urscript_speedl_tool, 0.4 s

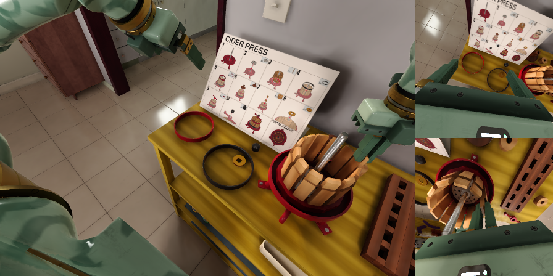R 331 333 242, -1 100 -9, 98 -1 -21, 7. L -66 200 416, 36 77 52, 83 0 -56, 110. Base. Camera 1331, 0 75 66, 100 0 0

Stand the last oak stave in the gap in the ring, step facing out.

speedl(in_tool([0.003, -0.001, 0.041, 0.00, 0.00, 0.00]), a=5) # right
rq_move(254) # right
speedl(in_tool([0.000, 0.000, 0.000, 0.00, 0.00, 0.00]), a=5) # left
rq_move(0) # left
set_base([0.000, 0.000, 0.000])
